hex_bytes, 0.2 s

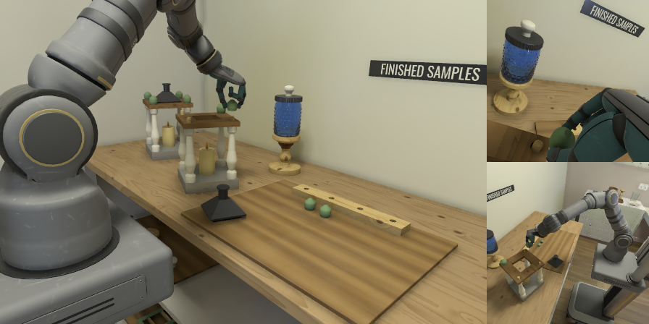R -27 139 936, -1 94 34, 100 0 2, 12, tips 12 23 104, 13 57 105, 6 38 52. Base. Camera 1199, 1 30 95, 100 -2 0

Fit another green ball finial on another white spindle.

8618058587E48097FAFFF800800800800800800800800800800800800
